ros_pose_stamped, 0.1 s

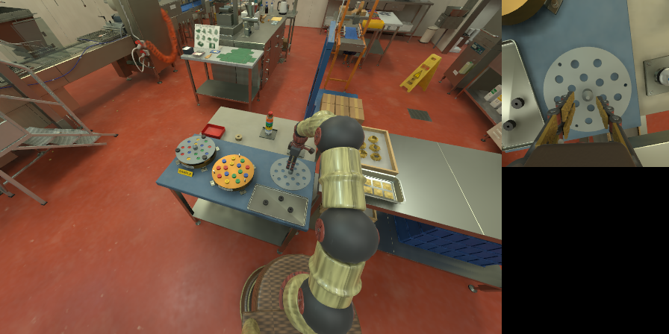R 704 -84 950, 1 0 -100, 87 -50 0, 46. Camera 55 188 1765, 61 -2 -79, -2 -100 0
pose: {position: {x: 0.7038, y: -0.0836, z: 0.9497}, orientation: {x: -0.866, y: -0.500, z: -0.004, w: 0.001}}
gripper: {position: 0.0460}

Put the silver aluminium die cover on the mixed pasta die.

pose: {position: {x: 0.7034, y: -0.0920, z: 0.9360}, orientation: {x: -0.866, y: -0.500, z: -0.003, w: -0.003}}
